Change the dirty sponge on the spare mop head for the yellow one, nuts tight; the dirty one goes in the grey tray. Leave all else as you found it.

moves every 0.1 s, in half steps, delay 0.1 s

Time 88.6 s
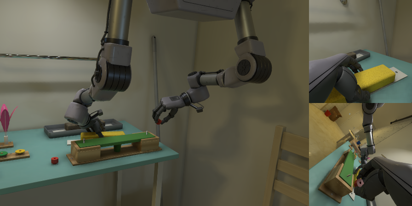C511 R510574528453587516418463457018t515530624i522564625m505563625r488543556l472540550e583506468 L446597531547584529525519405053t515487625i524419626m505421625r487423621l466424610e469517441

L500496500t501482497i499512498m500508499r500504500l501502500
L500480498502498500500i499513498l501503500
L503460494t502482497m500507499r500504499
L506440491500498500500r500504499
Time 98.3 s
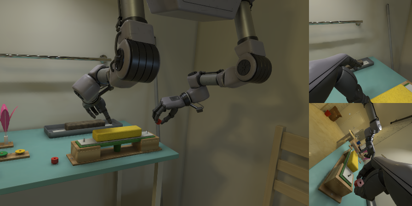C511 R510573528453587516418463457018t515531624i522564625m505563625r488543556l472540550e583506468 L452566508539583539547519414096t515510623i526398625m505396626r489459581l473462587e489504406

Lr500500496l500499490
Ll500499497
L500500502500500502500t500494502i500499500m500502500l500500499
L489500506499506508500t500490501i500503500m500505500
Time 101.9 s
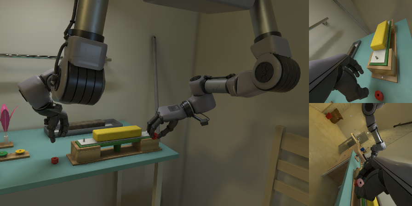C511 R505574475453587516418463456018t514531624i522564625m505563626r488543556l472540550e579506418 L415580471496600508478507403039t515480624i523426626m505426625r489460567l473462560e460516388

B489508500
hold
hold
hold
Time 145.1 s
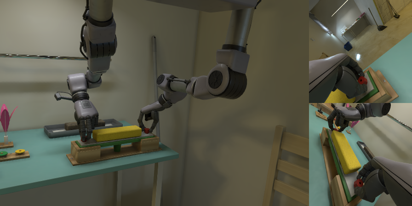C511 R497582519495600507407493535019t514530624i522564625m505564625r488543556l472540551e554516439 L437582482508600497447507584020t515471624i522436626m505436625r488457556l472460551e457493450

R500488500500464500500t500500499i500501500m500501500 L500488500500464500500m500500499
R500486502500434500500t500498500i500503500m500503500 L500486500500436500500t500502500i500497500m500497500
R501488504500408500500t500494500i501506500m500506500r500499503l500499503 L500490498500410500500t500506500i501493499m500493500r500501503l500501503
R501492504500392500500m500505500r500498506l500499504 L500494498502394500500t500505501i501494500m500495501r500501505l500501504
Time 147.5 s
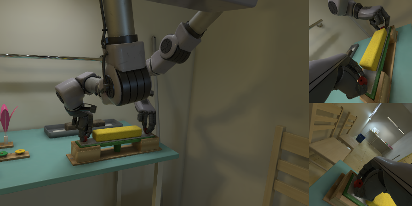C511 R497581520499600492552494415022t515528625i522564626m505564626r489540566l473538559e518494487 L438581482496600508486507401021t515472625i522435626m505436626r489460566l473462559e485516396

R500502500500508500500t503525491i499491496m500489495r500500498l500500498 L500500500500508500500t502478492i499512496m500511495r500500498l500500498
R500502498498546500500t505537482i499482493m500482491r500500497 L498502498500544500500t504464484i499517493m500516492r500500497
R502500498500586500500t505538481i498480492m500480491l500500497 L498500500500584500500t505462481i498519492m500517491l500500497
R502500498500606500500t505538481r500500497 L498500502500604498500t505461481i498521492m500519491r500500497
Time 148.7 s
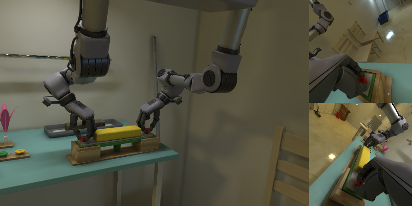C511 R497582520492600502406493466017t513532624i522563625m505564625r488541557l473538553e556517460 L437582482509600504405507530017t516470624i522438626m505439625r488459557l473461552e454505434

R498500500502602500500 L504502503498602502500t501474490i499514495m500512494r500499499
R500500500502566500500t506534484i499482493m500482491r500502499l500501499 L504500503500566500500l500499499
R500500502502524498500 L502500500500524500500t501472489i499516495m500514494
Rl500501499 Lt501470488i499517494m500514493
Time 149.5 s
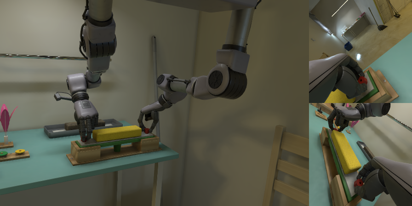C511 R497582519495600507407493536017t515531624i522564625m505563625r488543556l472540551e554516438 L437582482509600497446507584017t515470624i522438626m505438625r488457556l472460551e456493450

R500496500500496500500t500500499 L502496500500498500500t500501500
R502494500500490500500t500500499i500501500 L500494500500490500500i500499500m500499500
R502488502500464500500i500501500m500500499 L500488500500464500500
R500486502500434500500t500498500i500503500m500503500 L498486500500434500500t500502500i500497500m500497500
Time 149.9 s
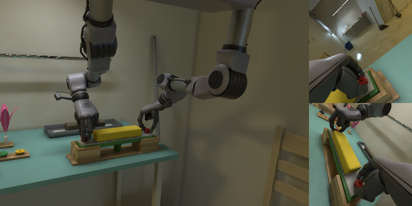C511 R497581519495600507406493533022t514529624i522565625m505565626r488543556l472539551e554516439 L437581482509600497444507582022t516473624i522435626m505436626r488457556l472460551e457494449

R500488502500408500500t500494500i501507500m500507500r500499503l500499502 L498488500500410500500t500505499i501493499m500493499r500501503l500501502
R502492502500392500500t501494500i501505500m500505500r500498506l500499504 L498494498500396500500t500505500i501494500r500502506l501502505
R502496502498384500500t501496500i500502500m500502500r500497507l500499506 L501498496500388500500t500503500i500497500m500496500r500503507l501502506
R502498502498384500500t501499500i500499500r500498506l500499505 L501498496500388498500r500501506l500501505
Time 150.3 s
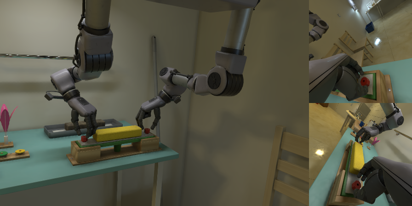C511 R497579520492600504405494470032t514524624i523571625m505571625r488542559l473538553e556517457 L437579483508600502406506534031t516476624i523430625m505431625r488459559l473461553e456505434

R500498502498384500500r500499504l500499504 L501500496500388498500t500499500r500500504l500500504
R498500500498382500500r500500503l500500503 L504502499502386498500r500500503
R498502500498384498500 L506504501502384498500
R500502502498384498500l500500501 L504504499502384500500
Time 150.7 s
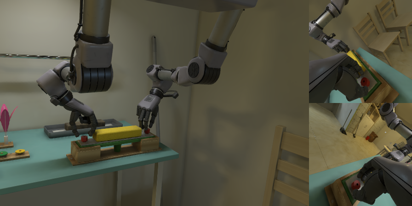C511 R497579520491600497460493409032t515523624i523570625m505569625r489540565l473537559e540510477 L437578482503600507411506454032t516477624i523429626m505431625r489460565l473462559e462515410

R498504500500392498500 L502506500502394500500
R498506500500402498500 L502510500502406500500
R498512498501432496500 L500514500502434502500
R498512500500462498500 L502514500502464502500
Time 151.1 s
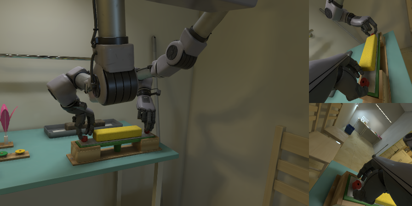C511 R497580520496600491537493407033t515523624i523570625m505570625r489540566l473538560e522498486 L438580482498600508470507405032t516476624i523429626m505430625r489460566l473462559e479517397

R500508500500484498500 L502510502500486500500
hold
hold
L500500500
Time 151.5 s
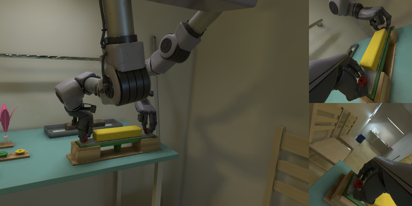C511 R497582520499600491553493415033t515523624i523570625m505570625r489540566l473538560e517494488 L438582482497600507487507401032t516476624i523429626m505430625r489460566l473462559e484516396

R500500500i500499500m500498500 Li500503500m500502500
Rt500504501i500495500m500495500 L500500500500500502500t499496500i499506500m500505500
R498500500t500507501i499492500m500492500 Lt499492501i499506500m500509500
Rt500510500i500495500m500495500 L500500498t500490501i499507500m500505500
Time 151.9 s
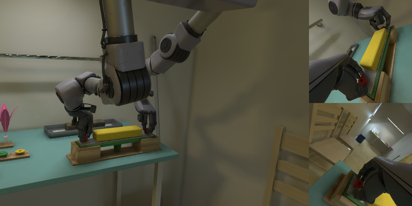C511 R497582520499600491553493415028t515525624i522567625m505567625r489540566l473538560e517494488 L438582482496600507486507401026t515474624i522433626m505433625r489460566l473462559e484516396

R500500500500502500500t500505500i500495500m500495500 L498500498502502500500t500499500i499506500m500505500
R500500500t500507498i500496499m500497499 L500500500t501492497i500505498m500504498
R500500500500508500500t502522492i499488496m500489495r500500498l500500498 L500500500500510500500t502478491i499512495m500511494r500500498l500500498
R500502500500546500500t504536484i499482493m500483491r500500497 L498502500498544500500t504465485i499517493m500516492r500500497
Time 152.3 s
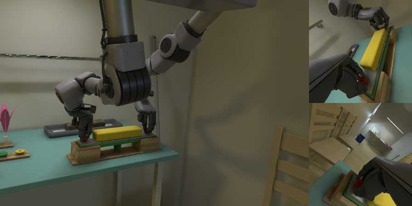C511 R497582520499600491551493415019t515529625i522563625m505563626r489540566l473537560e517494488 L438582482496600508485507401019t515472625i522437626m505437625r489460566l473462559e484516396

R502502500500586500500t505539481i498480492m500481490l500500497 L498500500500582500500t504462482i498519492m500517491l500500497
R502500500500604502500t506539481i498478491m500480490r500500497 L498500500500602500500i498520492m500518491r500500497
R503500496500610502500r500500497l500500498 L498500500500608500500t505462481r500500497l500500498
R503500496500612502500t506538481l500500498 L498500502500612500500l500500498
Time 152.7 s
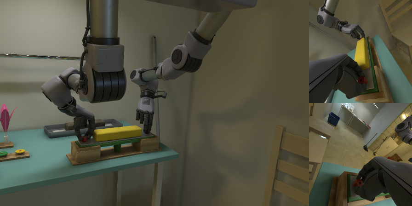C511 R497582520494600494491494401016t514531624i522563625m505562625r489540562l473537556e528502485 L438582482500600509431506428017t514469624i522438625m505438625r489460562l473462556e470517401

R500502498500610502500t506536482i498480492m500482491r500500497l500500498 L498500502498608498500r500500497l500500498
R500502498500614502500t506534484i498481493m500483492l500500498 L498500502498612498500t506464482m500517491l500499498
R498502498500612500500t506531486i499482493m500484492r500501497l500501498 L500500502498610500500t505466484i498520492m500516492r500499497l500499498
R499502496500612500500t505529488i499483494m500485493l500501498 L502500502498610502500t505467485i498519493l500499498
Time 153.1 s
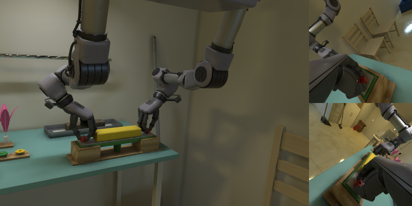C511 R497582520491600500421493439017t515531624i522563625m505562625r489540559l473538554e549514470 L437582482507600506400507501016t514469624i522437625m505437625r489460559l473461553e456511421

R499502496502614500500t504528489l500501498 L502500502498610502500t505468486i499518493l500499498
R499502496502612500500t504528489i499484494r500501499 L502500502498610502500r500499499
R498500498502602500500m500486493l500501499 L502500500498602502500t505469486l500499499
R500500498502566500500t504527489i499485495m500486494r500501499 L502500500498566502500
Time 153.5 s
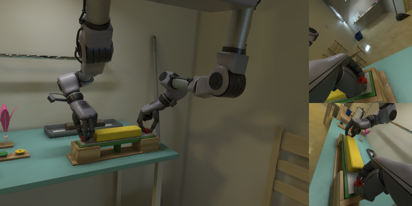C511 R497582520494600506402493516017t515531624i522563625m505562625r488541557l473539552e556517447 L437582483509600499431507572017t515469624i522437625m505438625r488459557l472460551e455498444

R500500498502526500500t504528489r500501499l500501499 L502500500500526502500i499517494m500515493r500499499
Rt504526490m500487494r500501499l500501499
Rt503521493i499487496m500489495 L500500500500500500500t504468486i499518493
hold
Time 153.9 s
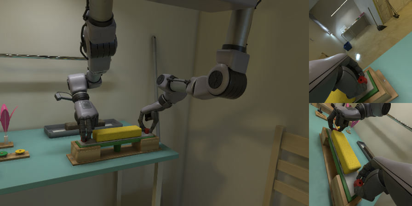C511 R497582519495600507407493536017t515531624i522563625m505562625r488543556l472540551e554516438 L437582483508600497447506585017t515469624i522437625m505438625r488458556l472460551e457493450

hold
Rt502516495i499491497m500492497 Lt503475491i499514496m500512495
R500498500500498500500t501506499i500497499m500497499 L500498500t501491498i500505499m500504499
R500496500500496500500t500499500i500501500m500501500 L500496500500496500500t500501500i500499500m500499500
R502492502500490500500 L500492500500490500500
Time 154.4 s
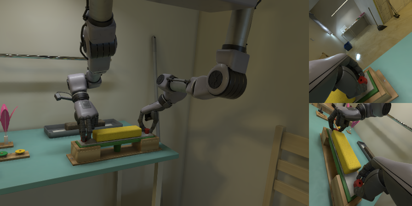C511 R497582519495600507407493535019t515529625i522564625m505562625r488543555l472540550e554516438 L437582482508600497447507584019t515471624i522437626m505437625r488457556l472460551e457493450

R500488502500464500500i500501500m500501500 L500488500500464500500t500500499
R500486502500434500500t500500499i500501500m500501500 L500486500500434500500i500499500m500500499
R500488502500408500500t500498500i500503500m500503500 L500488498500410500500t500502500i500497500m500497500
R502490502500394500500t500494500i501506500m500506500r500499503l500499503 L501494496500396500500t500506500i501494499m500494500r500501503l500501502
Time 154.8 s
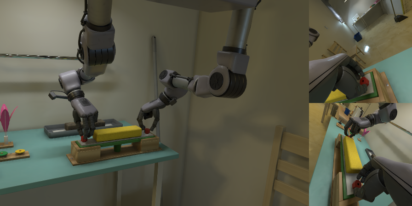C511 R497580519494600506400493500022t515528624i522565626m505564626r488543555l472540550e556517446 L437579483508600500420506560021t515471623i522435626m505436625r488457556l472460551e456499444

R502494502498386500500t500495500i500504500r500499505l501498505 L501498496500390498500t500505501i500496500r500502506l500501504
R502498502498384500500t500497500r500499506l501497506 L500498498502388498500r500503507l500501504
R499500504498384500500r500499506l500499505 L500500498502388498500r500501506l500501505
R500500502498384500500t500501500m500502500r500499505l500500504 L505502497502386498500m500498501r500500504l500501504
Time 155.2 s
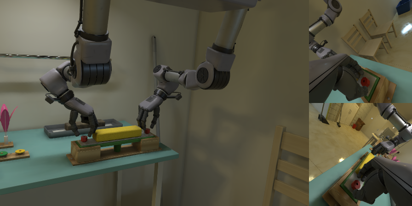C511 R497579520491600500433494426032t515523624i523570626m505568625r488542561l473537556e550514468 L437578482505600506402505484031t515477624i523430626m505431624r489460562l473461555e458511422

R496500499498382500500m500502500r500499504 L504504499502384498500l500501504
R498502500498384498500m500502500 L504504501502386498500m500498501r500500502
R498504500500390498500m500501500 L504506501502392500500
R498506500500400498500m500499500 L504510501502402500500
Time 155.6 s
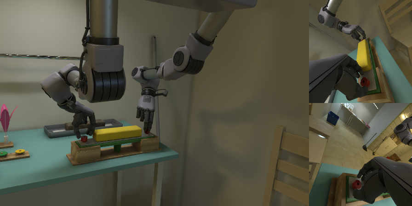C511 R497579520494600493511493401032t515524624i523570626m505571625r489540566l473538559e530504483 L437579482499600508446506416032t515477624i523430626m505430625r489460566l473462559e470517401

R498512500501430496500m500499500 L502514500502432500500
R496512499500462498500 L500514500502464502500
R498506500 L500510502
R500502500500496498500
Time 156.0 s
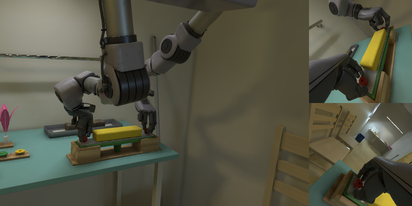C511 R497581520498600491552493415031t515524624i523570626m505570625r489540566l473538559e518494487 L438581482496600508486507401032t515477624i523430626m505429626r489460566l473462559e484516396

hold
hold
hold
hold
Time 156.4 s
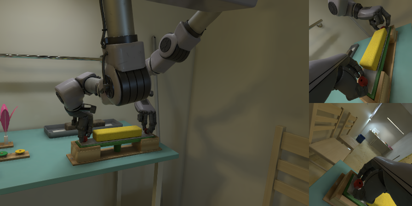C511 R497582520499600491553493415031t515524624i523570626m505570625r489540566l473538559e517493488 L438582482495600508486507401032t515477624i523430626m505429626r489460566l473462559e485516396

Rt500503500i500495500m500496500 Lt500496500i500504500m500504500
R500502498t500507500i499494500m500493500 Lt500494500i499506500m500508500
Rt500509500i499494500m500495500 L500500498i499506500m500506500
Rt500504500i499494500m500495500 Lt500495500i499506500m500506500
R500500500500502500500t500505499i500495499m500497499 L500500500500502498500t501493498i500504498m500504498
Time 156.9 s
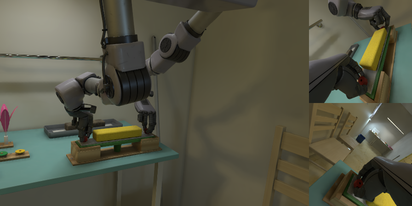C511 R497582520499600491553493415022t515528625i522565626m505564625r489540566l473538559e517493488 L438582482495600508486507401022t515472625i522435626m505435626r489460566l473462559e485516396

R500500500500510500500t502521492i499487495m500489495r500500498l500500498 L500500500500508498500t502478492i499512496m500511495r500500497l500500498
R500500500500546500500t504535484i498481492m500483491r500500497 L498500500500544500500t505464483i499518492m500517491
R502500500500584500500t505539480i498479491m500482490l500500497 L498500500500584500500t505461481i498520492m500518491r500500497l500500497
R502500500500604502500t505539481i498478491m500481491r500500497 L498500502500604500500i498521492m500519491r500500497
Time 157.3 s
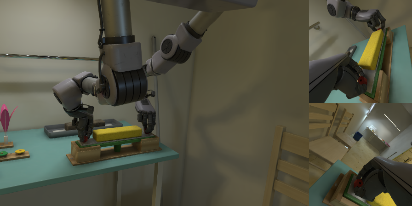C511 R497582520498600492540493408017t515530624i522563625m505562625r489540564l473538558e520495488 L438582482497600508473507404017t515470624i522437625m505438625r489460564l473462558e480517396

R502500498500608502500r500500497l500500498 L498498500500608500500r500500497l500500498
R503500496500610502500t506538481l500500498 L500498500500610498500r500500497l500500498
R501500496500610502500t506537482i498479492r500500497l500500498 L498500502498610498500r500500497l500500498
R499500496500608502500t506535483i498480492m500483491l500501498 L500500502498608500500t504464483m500517491l500500498
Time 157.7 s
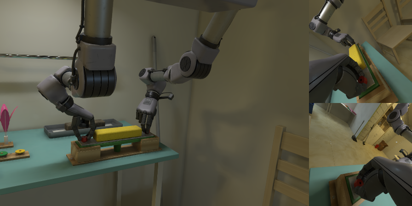C511 R497582520493600496462494408017t514531624i522563625m505562625r489540561l473538555e539509479 L437582482503600509412507453016t515469624i522437625m505438625r489460560l473462555e461515410

R498502498500610500500t506533485i498481493m500483492r500501497l500501498 L500500502498610502500t503466484i498520492m500516491r500499497l500499498
R498502498500612500500t506530487i499482493m500484492l500501498 L502500502498610502500t502468486i498519493m500515492l500499498
R500500498502604500500t506529488i499483494m500485493r500501498l500501498 L502500502498602500500t502469487i499518493l500499498
R500500498502564500500t505528488r500501499 L502500500498564500500t502470487m500514493r500499499
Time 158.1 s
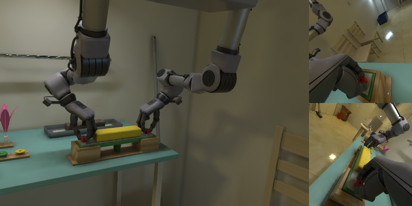C511 R497582520492600502407493465017t514531624i522563625m505563625r488541557l473539552e555516460 L437582482508600504405507531017t516469624i522437625m505438625r488459557l473461553e455505434

R500500500t504528489m500486493r500501499l500501499 Lr500498499l500499499
R500500502502504500500r500501499 Li499517494
Lt502469487i499518493l500499499
R500500500 Lm500515493
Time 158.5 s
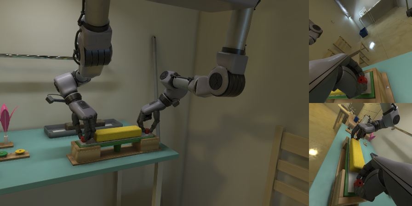C511 R497582519492600505401492492017t515531624i522563626m505562625r488542556l472540551e557517451 L437582482509600500417507556017t516469624i522437625m505438625r488457556l472460551e454500442

Rt503522492i499487496m500489495 Lt501476491i499514495m500512495
Rt501508498i500496499m500496499 L500498500t500491498i500505499m500504499
R500498500t500499500i500501500m500501500 Lt501500500i500499500m500499500l500500501
R500496500500498500500 L500496500500498500500t500500499
R500492500500492500500i500501500m500501500 L500492500500492500500t500500499i500499500
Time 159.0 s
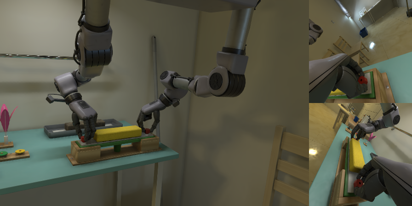C511 R497582519492600505401493492021t515529624i522565626m505564626r488543556l472540551e557517451 L437582482509600500417507556020t516471624i522435626m505437626r488457556l472460551e455500442

R500488502500470500500t500500499 L500488500500470500500m500499500
R500486502500444500500t500498500i500503500m500503500 L498486500500446500500t500502500i500497500m500497500
R502488502500424498500t500494500i501506500m500506500r500499503l500499502 L498488500500426500500t500505500i501494499m500494499r500501503l500501502
R502492502500412498500i500505499r500499505l500499504 L500494498500414500500i500495500m500495500r500501505l500501504
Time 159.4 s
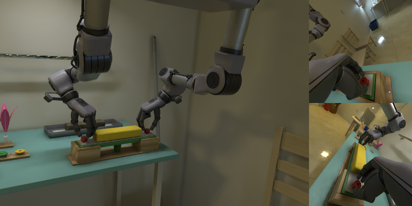C511 R497579520491600503407493464024t515527624i522567626m505566626r488543556l472540551e556517457 L437579482508600503405507530024t516473624i522433626m505434625r488457556l472460552e455504435

R500496502498404500500t500497500r500499506l500499504 L503498496500406500500i500498500r500501505l500501504
R500498502498404500500m500502500r500499506l500499505 L502500498502406498500t499501500r500501506l500501504
R500500500498402498500m500503500r500499505l500499504 L502500498502404498500t499500501m500498501r500501505l500501504
R498502500500404498500l500499504 L504502499502406500500m500497501r500501504l500501503
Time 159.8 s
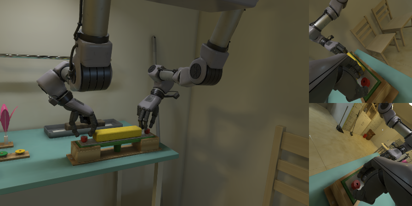C511 R497579520491600497452493413032t515523624i523571625m505569625r489541563l473538556e545512474 L437578482504600507407507463032t515477624i523430625m505431625r489459563l473461557e459513415

R498500502500404498500i500499500r500499502 L504504501502404500500m500498500r500501502
R500502500500404498500 L502504500502406500500m500499500
R498506500500410498500m500499500 L500508500500414500500
R498508500500420498500 L502512500500422500500m500501500
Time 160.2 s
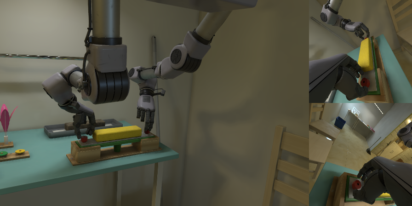C511 R497579520495600493521494402033t515523624i523570625m505571625r489540566l473538559e527502484 L438579482499600508454507412032t515477625i523430625m505429626r489460566l473462559e472517399

R498512500500446498500 L502514502502446502500
R500514500500470498500 L502514500502470502500
R500508500500488498500
L500504500500498502500
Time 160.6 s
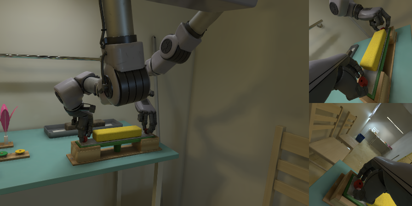C511 R497582520499600491553493415032t515523624i523570625m505570625r489540566l473538559e518494487 L438582482497600508486507401032t515477625i523430625m505430625r489460566l473462559e484516396

hold
hold
Rt500501500m500499500 L500500502t500497500i500502500m500502500
Rt500504500i500496500m500495500 Lt500494500i499505500m500505500
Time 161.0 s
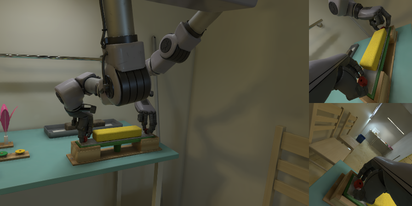C511 R497582520499600491553493415032t515523624i523570625m505570625r489540566l473538559e517494488 L438582482496600508486507401032t515477625i523430625m505430625r489460566l473462559e484516396

Rt500508500i499493500m500492500 Lt500494500m500505500
R500500500500502500500t500510500i499491500m500495500 L500500500500502500500t500494500i500505500m500506500
Rt500503500i500496500m500495500 Lt500500499i499505500m500506500
R500500500500506500500t501508498i500497499m500495498 L500500502500508500500t500498500i500503500m500502500
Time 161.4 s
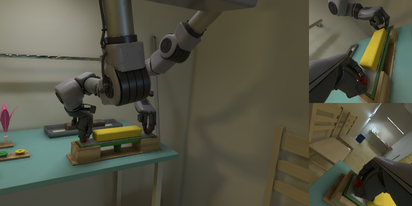C511 R497582520499600491552493415021t515529625i522564625m505564625r489540566l473538559e517494488 L438582482496600508486507401021t515472625i522435626m505436626r489460566l473462559e484516396

R500502500500536500500t503528489i499487495m500486493r500501498l500500498 L500500500500540500500t502478493i499509497m500508496r500500499l500500499
R500502500500568500500t506544476i498478491m500478488r500500497 L498500498500574500500t505459482i499517493m500516491r500500497l500500497
R500500498500582500500t508548471i498475489m500476487r500500497l500500497 L498500500500590500500t507452473i498522490m500521488
R502500498500586502500t508548471i498474488m500474486r500500497 L498500502500596498500t506456476r500500497
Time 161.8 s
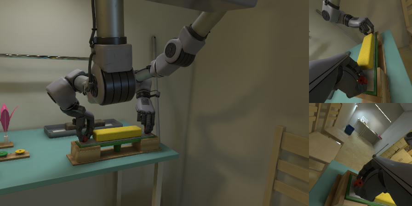C511 R497582520497600493521493402017t514531623i522563625m505563625r489540564l473538558e522497487 L438582482498600509450506413017t515469624i522437625m505438625r489460564l473462557e476517397

R502500498500586502500t508547471r500500497l500500498 L500500502500596498500t506457477m500521489r500500497l500500498
R500500498500588502500t508545473i498475489m500475487r500500497l500500498 L500500502498600498500t505460479i498521491m500520490l500500498
R498500498500588502500t509542477i498478491m500477488r500500497l500500498 L500500502498600500500t504463482i498520492m500517491r500500497l500500498
R498502498500588502500t510539480i498480492m500479489r500501497l500500498 L502500500498600500500t503467485i499518493m500516492l500499498
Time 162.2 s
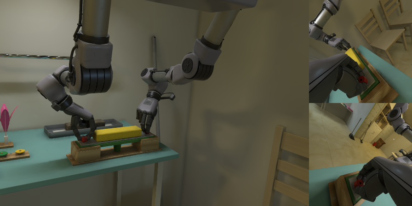C511 R497582520493600497458494410016t512532624i522562625m505563625r489540560l473538555e538508479 L437582482505600507406507467016t516469624i522437625m505438625r489460560l473462555e460514412

R498502498500588502500t509535483i499482493m500481491l500501498 L502500500498598500500t502469487i499517494m500514493r500499497l500499498
R498502498500582500500t508533485i499483494m500482492r500501498l500501498 L502500502498590500500t502471489i499515495l500499498
R500500498500552500500t505531486i499484494m500483492r500501498l500501498 L504500503498558500500t501473489m500513494r500499498l500499498
Rt504530487m500484493r500501499 Li499514495r500499499
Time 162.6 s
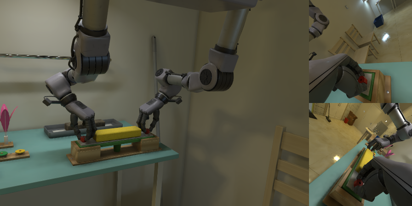C511 R497582520491600501414493449017t516531624i522563625m505562625r488541557l473539552e552515466 L437582482509600503406507532017t515469624i522437625m505438625r488459557l473461552e454505433

Rt504529488m500485493r500502499l500501499 Lt502474490r500499499l500499499
Ri499485495 L502500500t502472489r500498499
R500500500500508500500t504531487i499484495l500501499 L502500500500508500500t502469487i499516494m500514493
R500500500500544500500t504532486i499484494m500484492 L502500500500544500500m500515493
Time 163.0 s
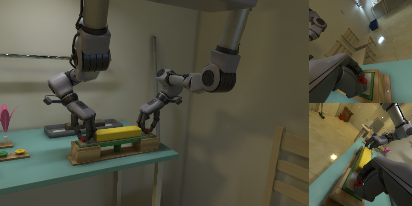C511 R497582520491600502412493453017t515531624i522563625m505562625r488543556l472540551e554516463 L437582482509600502407507537017t515469624i522437625m505438625r488457556l472460551e454503436

R500500498500576500500 L502498502500578500500
R500498498500560500500 L502498500500562500500
R500498500502524500500t510532486m500482491 Lt498468486i499518493
R499500504502504500500
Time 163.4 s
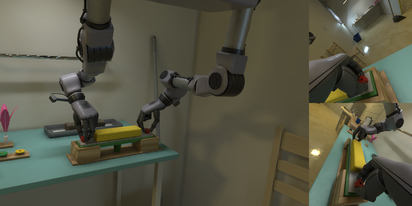C511 R497582519493600504401493490017t511531623i522562625m505564625r488543556l472540551e557517452 L438582483509600499428507569016t518469624i522436625m505440625r488457556l472460551e455497446

Rt511533485i499484494m500481491
Rm500480491 Lt498468486m500511494
Rt508526490i499488496m500485494 Lt498476491i499514495m500509496
Rt502509498i500496499m500495498 Lt500492498i500505499m500503499
Rt499500500i500501500m500500499 Lt501500500i500499500m500499500
Rt499499500m500501500 Lt501501500
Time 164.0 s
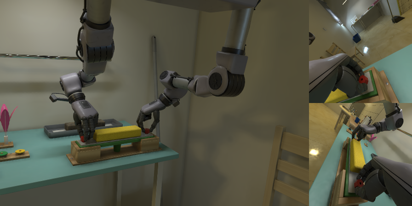C511 R497582519492600505401493490019t512530624i522563625m505565626r488543556l472540551e557517452 L438582483509600499428507569018t517470624i522435626m505440625r488457556l472460551e455496446

Li500499500
Rt500499500i500500499m500501500 Lt500500499m500500499
R500500500t500497500i500502500m500502500 Lt500502500i500497500m500498500
Rt501492500i501507500m500506499r500499503l500499502 Lt499506500i501494500m500492500r500501503l500501502
Rt502493500i501509500m500506499r500499505l500499504 Lt499507500i501494500m500489500r500503506l500501504
